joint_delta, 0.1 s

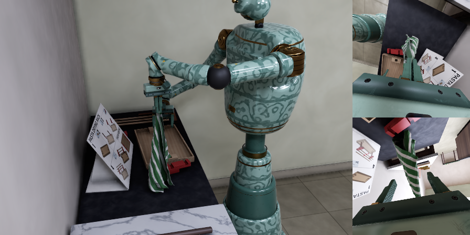R joints 9 43 -26 90 125 -58 -66, 429 -195 238, 33 85 -40, -93 37 1, 81. L joints 88 4 -84 65 122 -116 5, 508 -1 413, 1 2 -100, 100 -7 1, 2. Torso joints 522. Base. Camera 924 1334 1002, -32 -85 -41, -93 36 -3

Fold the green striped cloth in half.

R491502501515485520508493 L508500492498509504545498 B500500500
